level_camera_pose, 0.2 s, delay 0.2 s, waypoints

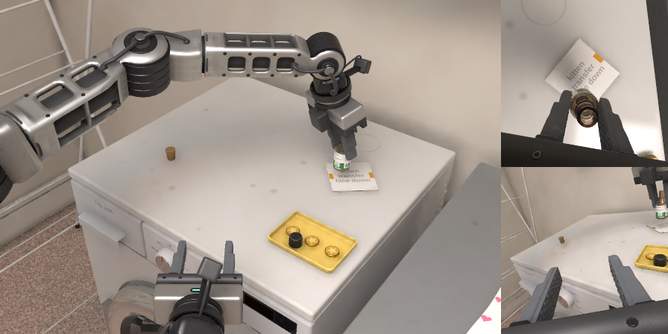R -66 569 580, 1 9 100, 100 0 -1, 56. L 173 582 864, 26 95 15, 49 0 -87, 31. Camera 667, 0 59 81, 100 0 0
R483642395501509600600500499056 L543645466526595515549500413031

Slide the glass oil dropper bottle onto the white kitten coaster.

R484642395500509600600500500056 L549653471527595515549500413021
